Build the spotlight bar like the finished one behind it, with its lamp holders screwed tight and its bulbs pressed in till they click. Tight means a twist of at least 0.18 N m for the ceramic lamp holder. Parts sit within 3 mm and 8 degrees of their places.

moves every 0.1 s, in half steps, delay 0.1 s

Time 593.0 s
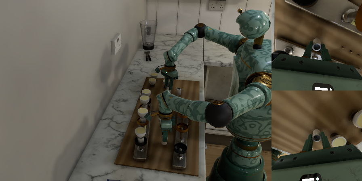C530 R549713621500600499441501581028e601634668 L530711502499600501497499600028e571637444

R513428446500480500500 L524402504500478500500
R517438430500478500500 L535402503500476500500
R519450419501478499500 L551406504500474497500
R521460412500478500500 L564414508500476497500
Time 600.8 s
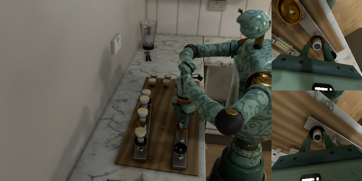C530 R564703559501600499561499421040e580656631 L550695504499600501555501417040e578641436

R501500499501564501500 L503498500500396500500
R499500501500600500500 L500498503500396500500
R499500501500606500500e496466504 L499500501500398500500
R499500501500606500500 L499500499500398500500
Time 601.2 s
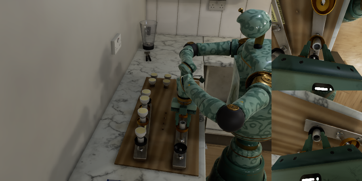C530 R564703558501600499522499402028e579652630 L550695505499600501598501482040e578637436

R499498501500606500500 L500500500501396499500
R499498501501606501500 L501498501500396500500
R499498501501606501500 L501498501500396500500
R499498501499606501500 L500500500500396500500
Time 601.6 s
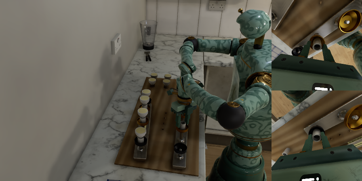C530 R564704559501600499445500416028e579644631 L550695505499600501582501557040e578635437

R499498499500606500500 L500500500501396499500
R499498499500606500500 L500498500501396499500e503480503
R499498499501606501500 L501500499499396499500
R499496499501606501500 L500500500499396499500
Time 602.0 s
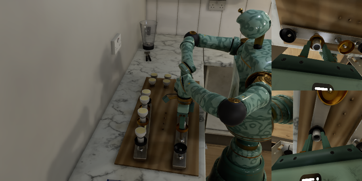C530 R564704559501600499402501481028e579636630 L550695504499600501516499599040e578631437

R499496499499606501500 L500500500500410500485
R499496499499606501500 L501498499500486500500
R499496499500604500500 L503498500501564501500
R499496499500604500500 L503498500501598501500
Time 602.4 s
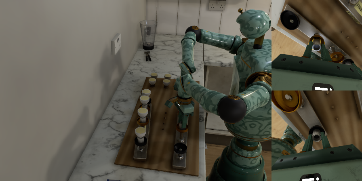C530 R564704559501600500418501558028e580627627 L550695504499600500483499599028e578629438

R500496497499606501500 L501498499500606500500
R500496497499606501500 L501500499500606500500
R500496497500606500500 L501498499500604500500
R500494497500604500500 L500498497500604500500
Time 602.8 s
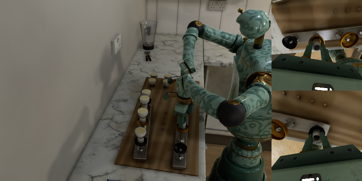C530 R564704559501600499485501599028e582618623 L550695505499600501558500581028e578633437

R500494497500604500500 L500498497500606500500e500508497
R500494497500604500500 L500498497499604501500
R501494499500596500500 L500500497499604501500
R501494499500558500500 L500498497500604500500
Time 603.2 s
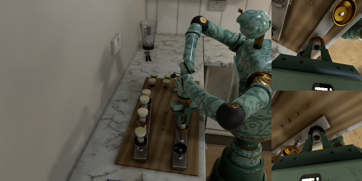C530 R564704559501600499560500580028e585609617 L550695505499600501599501515028e578635437

R501494499500520500500 L499498499500604500500
L499500499501604501500
L499500499500604503500
L499500499500604503500
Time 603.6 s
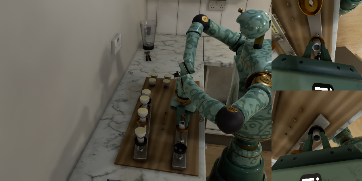C530 R564704559501600499573500568028e586607614 L551695504500600501580501439028e578639436

L499500499500604503500
L497500500500604503500
L497500500501604501500
L499500501500604500500e497508503
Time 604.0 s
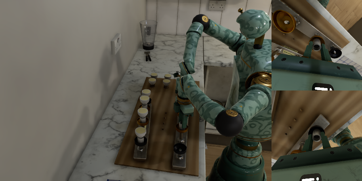C530 R563704559501600499573500568028e586607614 L551695504500600501512501401028e578642436

L499500501500604503500
L499500501501604501500
L499500501501604501500
L500500503501604501500
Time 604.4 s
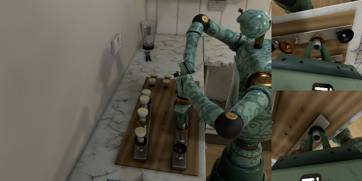C530 R563704559501600499573500568028e586607614 L550695504500600501437500422028e578645436

L500500503500598503500
L499500504500560503500
L499498504500520500500
hold
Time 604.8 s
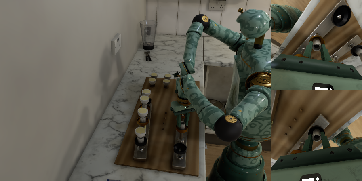C530 R564704559501600500573500568028e586607614 L550695504499600501405499468028e578648436

hold
R503496500499456501512 L502500504501456501512
R503498500499412501500 L503500503501410501500
R501498501500396500500 L501500501500394500500
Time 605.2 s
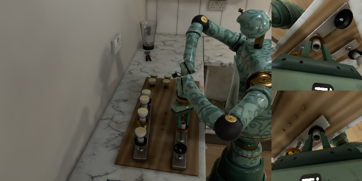C530 R564704558501600499555500583040e586608616 L550695504499600501415500448040e578647436

R500502503501396501500 L500502500500396500500
R499502501500396500500 L500500500500396500500
R501500501500396500500 L503498500500396500500
R501500501501396501500 L501498501500396500500e500482500
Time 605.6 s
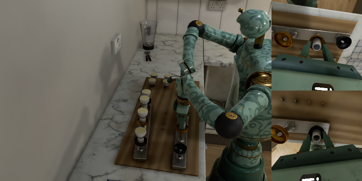C530 R564704559501600499478501598040e582617623 L550696504499600501479501402040e578644436

R501500501501396501500 L500498500500396500500
R500500500500398500500 L501498499500396500500
R500500500500398500500 L503500500500396500500
R500500503501396501500 L501500501499396499500
